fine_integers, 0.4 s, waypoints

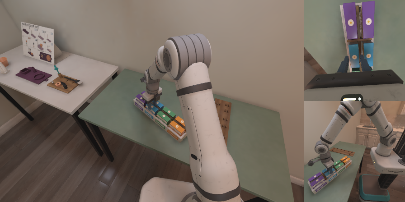R 572 245 917, 0 1 -100, 79 -61 0, 34. Base. Camera 2 162 1588, 67 10 -74, 15 -99 0
57213,24460,91668,-28177,-13794,-40,3416,0,0,0

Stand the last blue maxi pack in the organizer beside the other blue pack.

53789,22892,97381,-28177,-13799,-39,7016,-1,0,-7
